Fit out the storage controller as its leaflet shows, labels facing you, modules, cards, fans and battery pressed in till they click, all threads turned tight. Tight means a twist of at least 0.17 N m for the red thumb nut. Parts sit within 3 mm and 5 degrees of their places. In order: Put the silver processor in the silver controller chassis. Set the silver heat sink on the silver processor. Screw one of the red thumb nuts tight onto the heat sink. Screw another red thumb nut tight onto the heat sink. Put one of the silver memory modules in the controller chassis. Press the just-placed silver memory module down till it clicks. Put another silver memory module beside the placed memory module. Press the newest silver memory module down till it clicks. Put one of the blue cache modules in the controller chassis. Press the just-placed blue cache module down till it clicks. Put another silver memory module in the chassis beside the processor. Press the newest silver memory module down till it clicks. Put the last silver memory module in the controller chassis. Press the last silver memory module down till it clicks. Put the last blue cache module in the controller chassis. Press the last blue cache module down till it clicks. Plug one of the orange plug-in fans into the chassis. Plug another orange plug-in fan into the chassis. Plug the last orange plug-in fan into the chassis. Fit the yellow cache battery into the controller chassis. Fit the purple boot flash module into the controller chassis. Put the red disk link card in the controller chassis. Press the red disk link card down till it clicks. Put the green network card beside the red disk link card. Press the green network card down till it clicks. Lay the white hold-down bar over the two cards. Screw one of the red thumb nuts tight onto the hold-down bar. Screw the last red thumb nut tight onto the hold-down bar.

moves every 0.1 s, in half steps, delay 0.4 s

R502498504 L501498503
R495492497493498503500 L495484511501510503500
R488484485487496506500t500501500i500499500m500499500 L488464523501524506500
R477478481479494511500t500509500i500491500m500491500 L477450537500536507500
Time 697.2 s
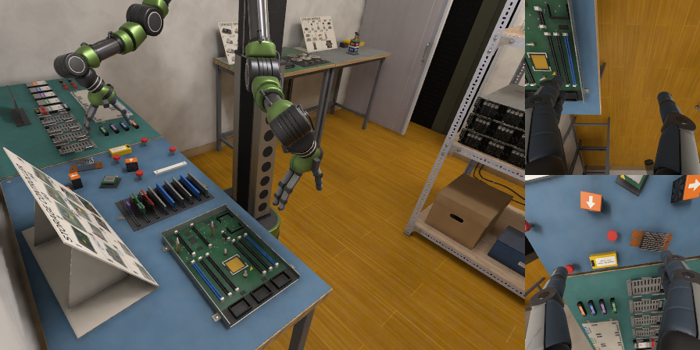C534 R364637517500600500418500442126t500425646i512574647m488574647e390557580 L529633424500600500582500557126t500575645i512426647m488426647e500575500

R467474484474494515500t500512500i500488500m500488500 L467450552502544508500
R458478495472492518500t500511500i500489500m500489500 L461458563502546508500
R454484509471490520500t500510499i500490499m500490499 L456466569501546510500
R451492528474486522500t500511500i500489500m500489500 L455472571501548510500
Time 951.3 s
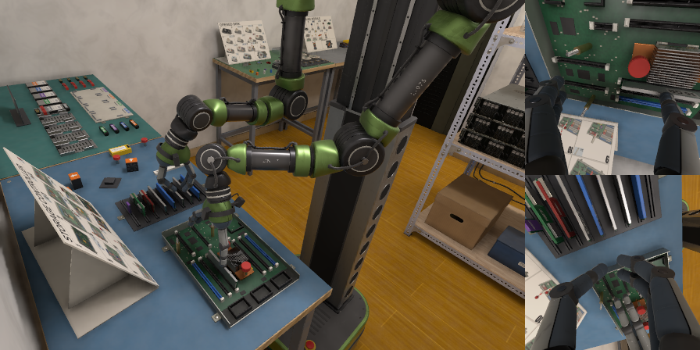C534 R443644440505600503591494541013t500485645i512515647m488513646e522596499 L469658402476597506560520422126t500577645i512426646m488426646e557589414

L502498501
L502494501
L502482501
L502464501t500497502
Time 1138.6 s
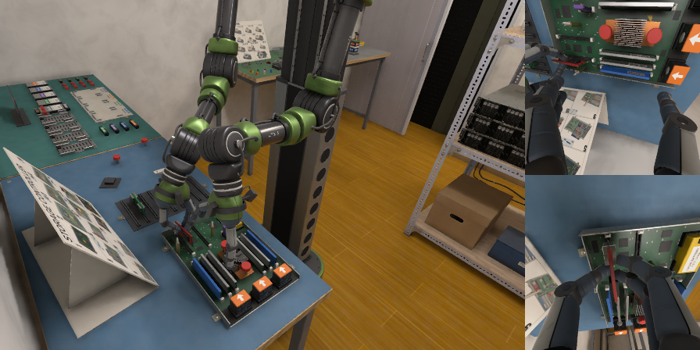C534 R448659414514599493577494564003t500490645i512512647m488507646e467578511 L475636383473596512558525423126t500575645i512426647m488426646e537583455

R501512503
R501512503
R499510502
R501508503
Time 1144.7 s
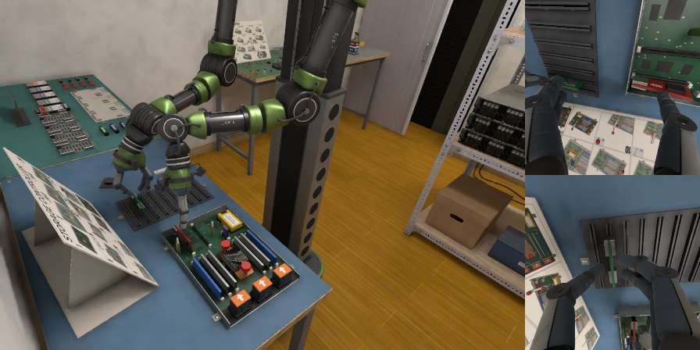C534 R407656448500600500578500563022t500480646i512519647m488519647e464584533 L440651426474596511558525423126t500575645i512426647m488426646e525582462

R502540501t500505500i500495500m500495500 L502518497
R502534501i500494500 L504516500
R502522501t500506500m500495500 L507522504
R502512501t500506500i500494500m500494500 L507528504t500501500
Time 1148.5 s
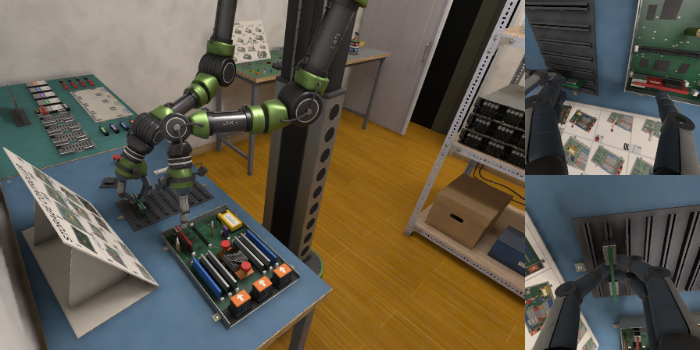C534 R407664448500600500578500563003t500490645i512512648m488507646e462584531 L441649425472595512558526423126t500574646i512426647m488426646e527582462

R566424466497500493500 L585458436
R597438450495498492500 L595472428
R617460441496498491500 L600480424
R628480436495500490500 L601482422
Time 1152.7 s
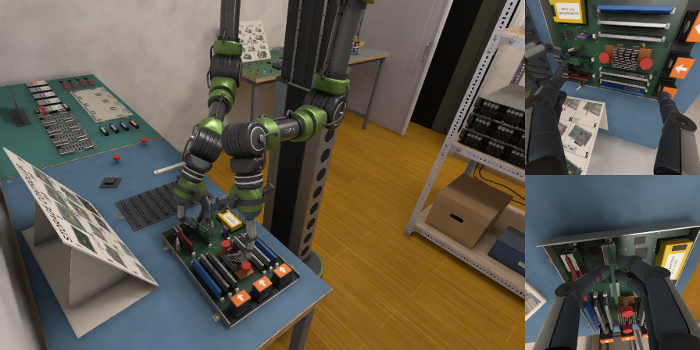C534 R458662422513599493578494562002t500491645i512512647m488507646e471581520 L485636390472595512558526423126t500575645i512426647m488426646e545585464

R503506502
R502510501
R503512502
R503514502
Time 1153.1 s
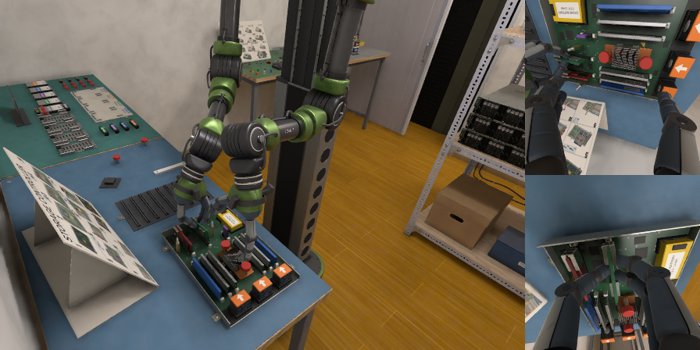C534 R458662422513599493579494561002t500490645i512512647m488508646e471581520 L485636390472595512558526423126t500575645i512426647m488426646e545586463

hold
hold
hold
R503510502t500511495i500487494m500492497
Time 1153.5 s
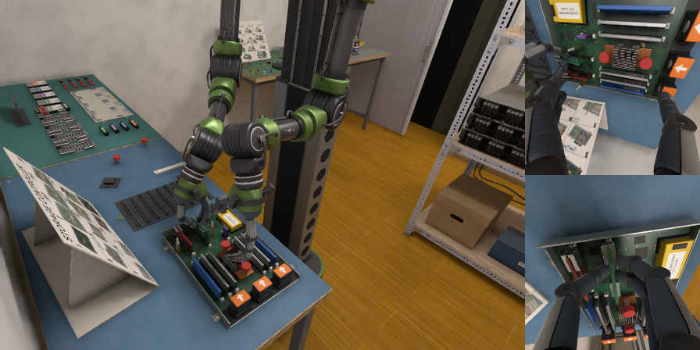C534 R458662422512599493580494560002t500491645i512512647m488508646e471581519 L485636390472595512558526423126t500575645i512426647m488426646e545585464

R503506502t500504498i500495498m500497499
R503504502t500499500i500501500m500501500
R503502502t500498500i500502500m500502500
R505500503t500497500i500503500m500503500
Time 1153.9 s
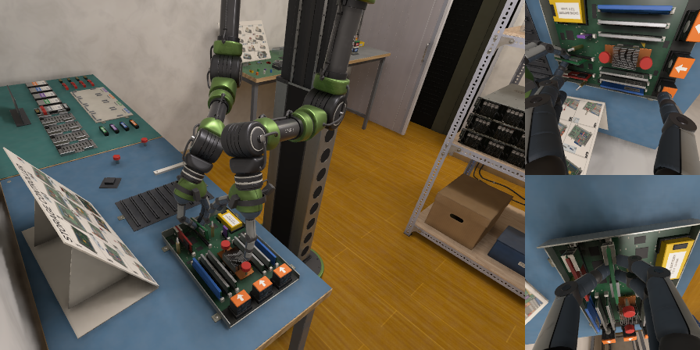C534 R458662422512599493580494560002t500490645i512512647m488508646e471581519 L485636390472595512558526423126t500575645i512426647m488426646e545585463

Rt500497500i500503500m500503500
R502496504t500497500
Ri500501500m500502500
Rt500498500m500502500
Ri500499499m500502500
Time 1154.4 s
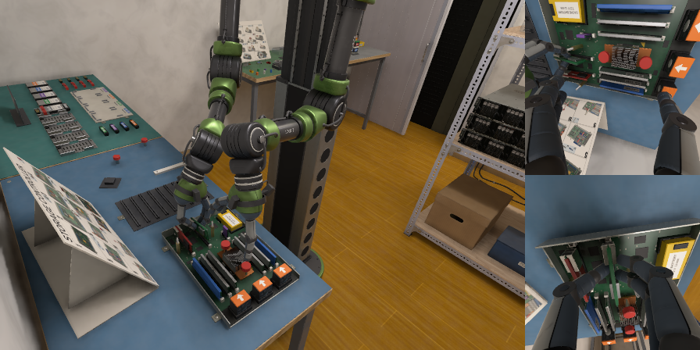C534 R458663422512599494580494560007t500488645i512514647m488510646e471581519 L485636390472595512558526423126t500575645i512426647m488426646e545586464

hold
hold
Rm500501501
R502500504496496507500t500499500m500502500
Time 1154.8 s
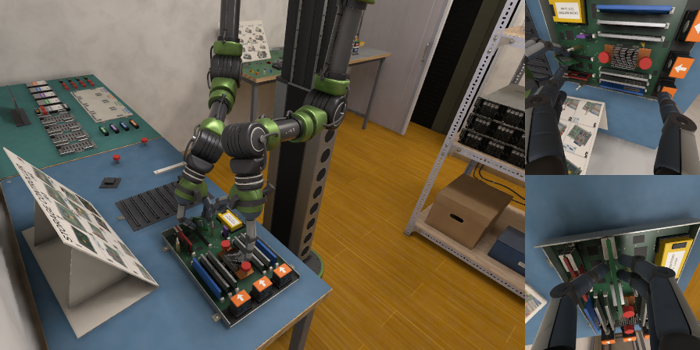C534 R458662422512599494580494560012t500485645i512516647m488513646e471581519 L485636390472595512558526423126t500575645i512426647m488426646e545586464

R508502505488492519500
R510502506486490522500m500501500
R508502505489492517500
R505500503
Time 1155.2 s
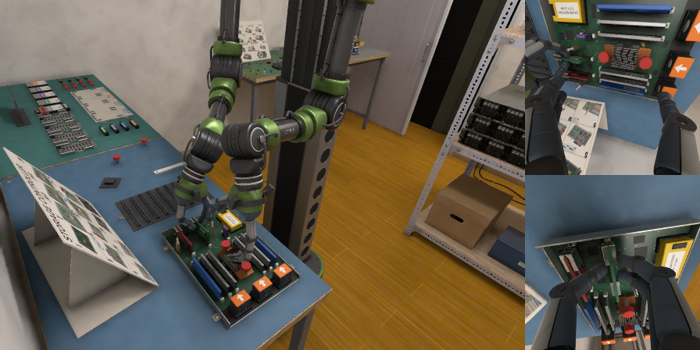C534 R458662422512599494580494560013t500484645i512515646m488514646e471581519 L485636390472595512558526423126t500575645i512426647m488426646e545586464

hold
hold
hold
Rt500499500i500495500m500495500
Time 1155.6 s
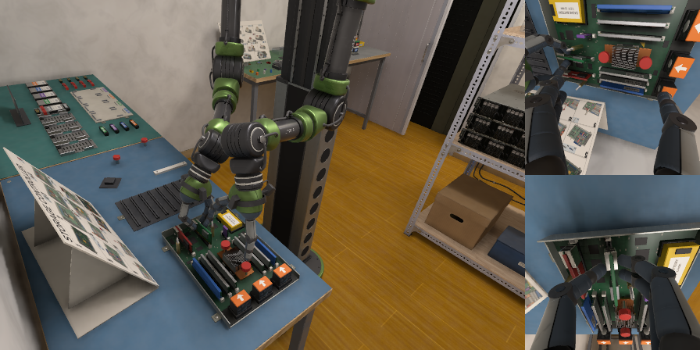C534 R459663423503599488577505564016t500483645i512515646m488516646e473582523 L485636390472595512558526423126t500575645i512426647m488426646e545586464

hold
hold
Ri500501500m500495500
Ri500502500m500495500
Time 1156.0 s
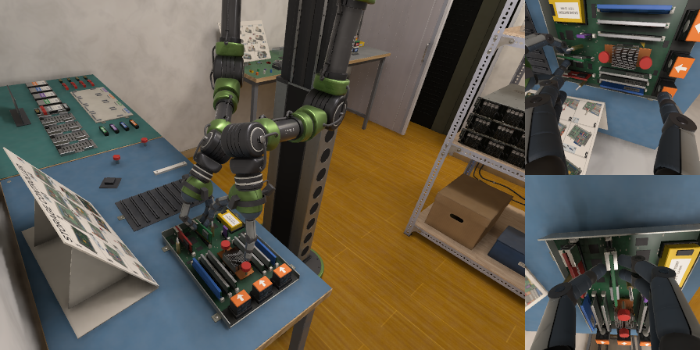C534 R459663423502599487576507564016t500483645i512515646m488516646e473582524 L485636390472595512558526423126t500575645i512426647m488426646e545586464

Rm500495500
Rm500495500
Rt500505498i500495498m500497498
Rt500512495i500490496m500493496
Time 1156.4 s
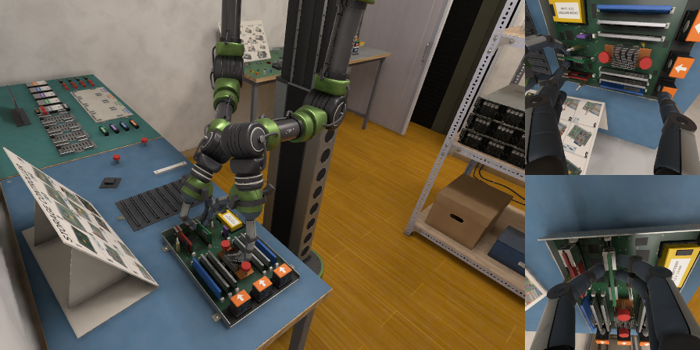C534 R459663423502599487576507564014t500481645i512513647m488511646e473582524 L485636390472595512558526423126t500575645i512426647m488426646e545586464

Rt500516493i500486495m500490494
Ri500488496
Rt500513495m500490495
Ri500488495
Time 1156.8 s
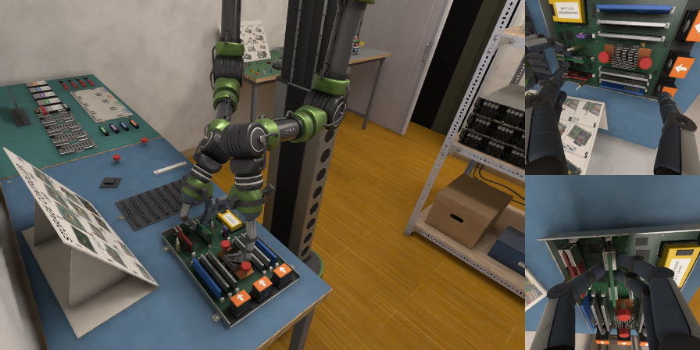C534 R459663423502599487576507564012t500482645i512514647m488507647e473582524 L485636390472595512558526423126t500575645i512426647m488426646e545586464

hold
hold
R499496502502500497500
R497492501505498492500
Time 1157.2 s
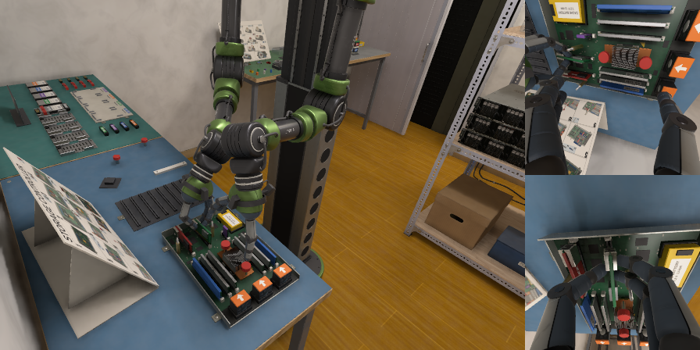C534 R459663423502599487576506564008t500484644i512512646m488506646e473582524 L485636390472595512558526423126t500575645i512426647m488426646e545586464

R494488498509498489500
R493488500510498488500
R491488504512498489500
R491490506511498490500
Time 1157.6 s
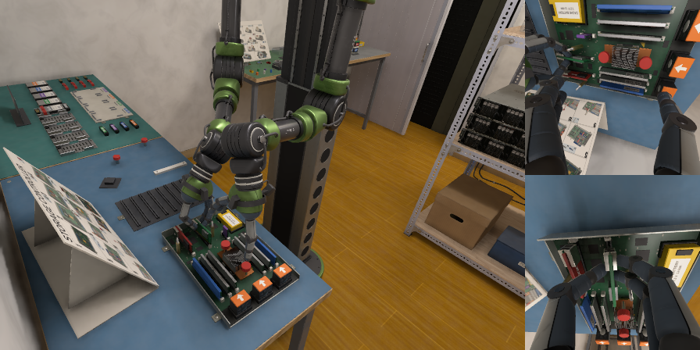C534 R459663423503599488576505564008t500484644i512512646m488506646e473582523 L485636390472595512558526423126t500575645i512426647m488426646e545586464

R491494506507498493500
R493498507
R496500507502500497500
hold
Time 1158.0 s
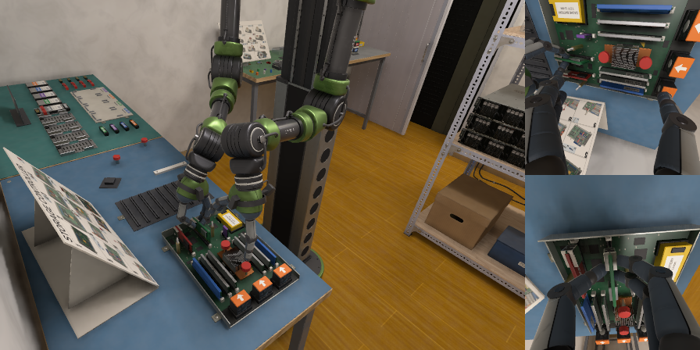C534 R458661423509599494576497565008t500484644i512512646m488506646e472582521 L485636390472595512558526423126t500575645i512426647m488426646e545586464

hold
hold
R500500504
R498502506
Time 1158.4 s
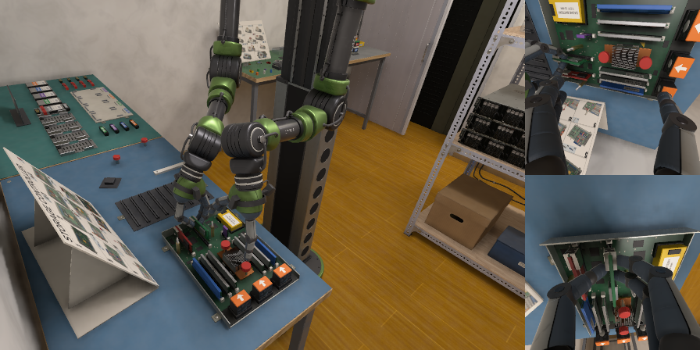C534 R457661423512599497575493566008t500484644i512512646m488506646e471581520 L485636390472595512558526423126t500575645i512426647m488426646e545586464

R498504506
R500506504
R500506504
R501506503
R501508503
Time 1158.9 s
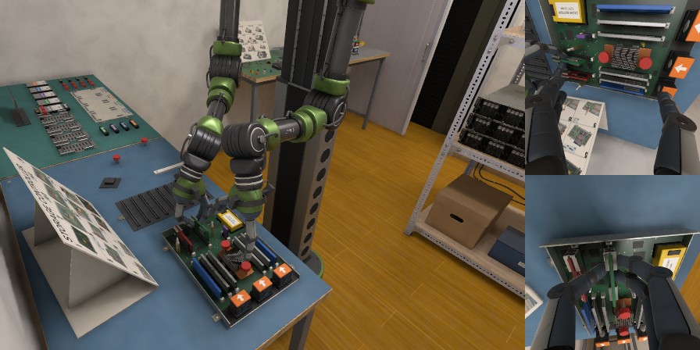C534 R457661424512599497575492565008t500484644i512512646m488506646e471581520 L485636390472595512558526423126t500575645i512426647m488426646e545586464

R501508503
R501508503
R501508503
hold
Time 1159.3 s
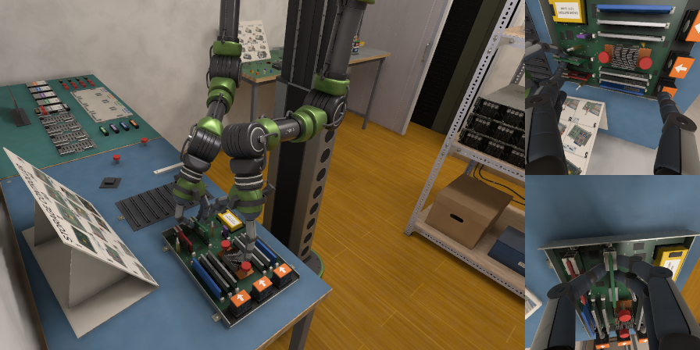C534 R457662424512599497575492565008t500484644i512512646m488506645e471581520 L485636390472595512558526423126t500575645i512426647m488426646e545586464

hold
hold
Ri500487495m500492497 L498502503503480495500
L496504507508458491500
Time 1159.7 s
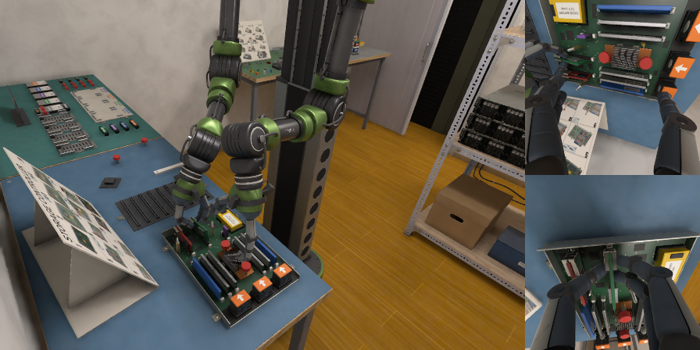C534 R457663424512599497575493565008t500484644i512512646m488506645e470581520 L485636390472595512558526423126t500575645i512426647m488426646e545585464

L494508510511434486500
L489512510512416484500
L484514507509402489500
L478514501502394497500
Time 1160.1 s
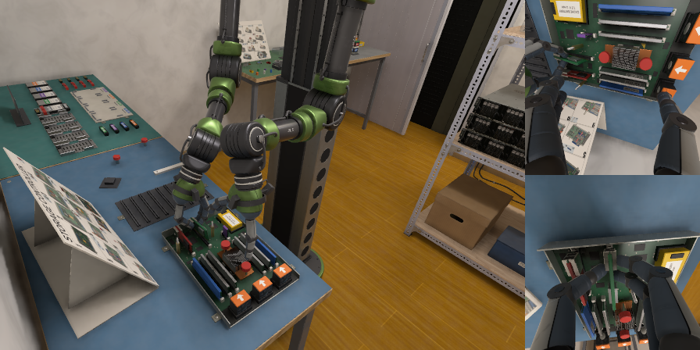C534 R457663424512599497575493565008t500484644i512512646m488506645e470581520 L485637390473596511562526426126t500575645i512426647m488426646e545585463

L475514498497390508500
L473516497495388516500
L479516503498388522500
L485516509500388526500
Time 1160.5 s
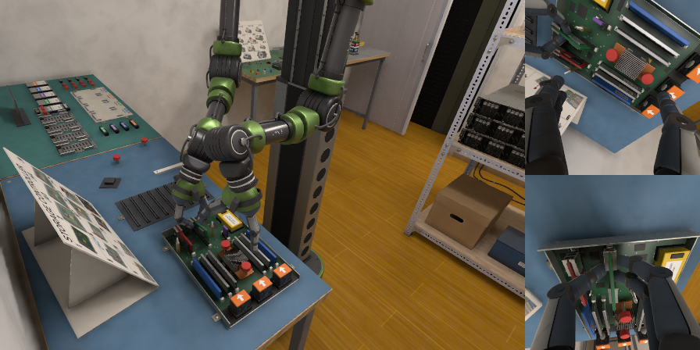C534 R457663424513599497575493565008t500484644i512512646m488506645e470581520 L483639391475597505590525464126t500575645i512426647m488426646e540585459

L494516517507388526500
L499516523514386523500
L500516526523388517500
L502516527530388509500
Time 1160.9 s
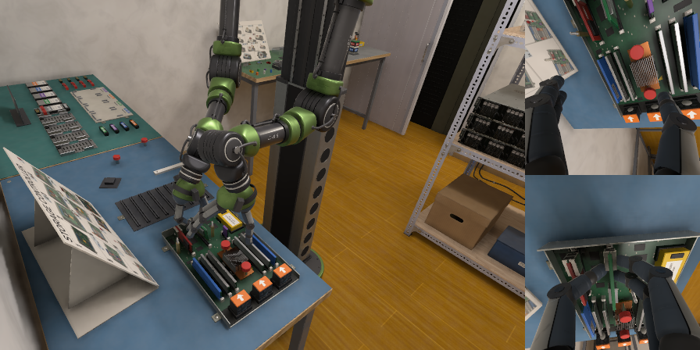C534 R457663424513599497575493565008t500484644i512512646m488506645e470581520 L478641391470594486592533521126t500575645i512426647m488426646e538584457

Ri500486494 L502516527533390500500
L501514524535390494500
L498514522534390488500
L493514519527390487500
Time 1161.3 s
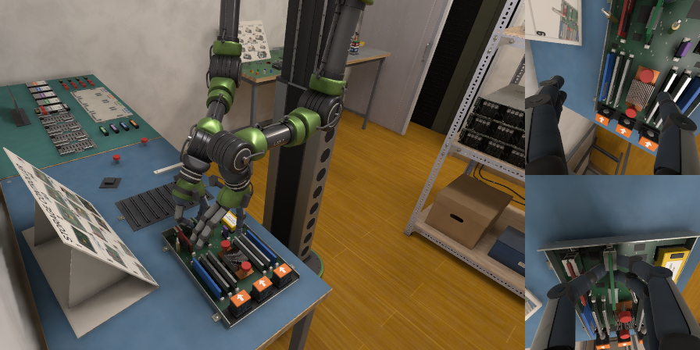C534 R457663424512599497575493565008t500484644i512512646m488506645e470581520 L477644394471592473557539573126t500575645i512426647m488426646e541585460

L492514516517392492500
L492516516507396500500
L493514515498408506500
L494510513495422508500
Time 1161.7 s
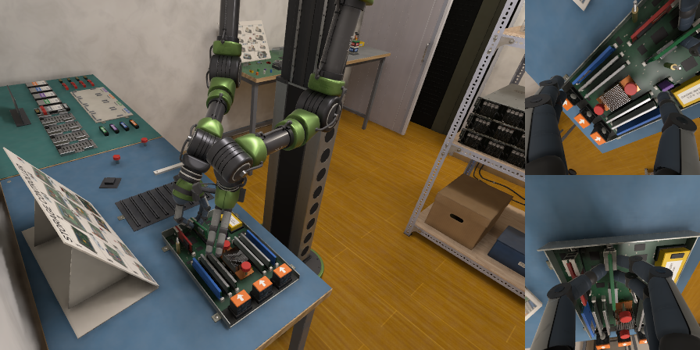C534 R457663424513599497575493565008t500484644i512512646m488506645e470581520 L477647397490597479503522598126t500575645i512426647m488426646e540584458

L496506510494448506500
hold
hold
hold
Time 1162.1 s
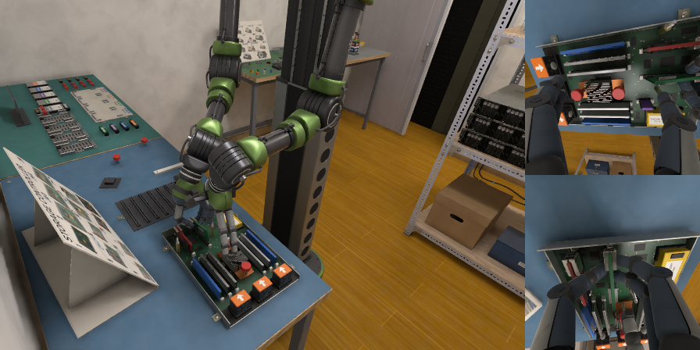C534 R457663424513599497575493565008t500484644i512512646m488506645e470581520 L476649400502598481451518585126t500575645i512426647m488426646e540585459

hold
Rt500512496m500493498
L500502500
L500510500
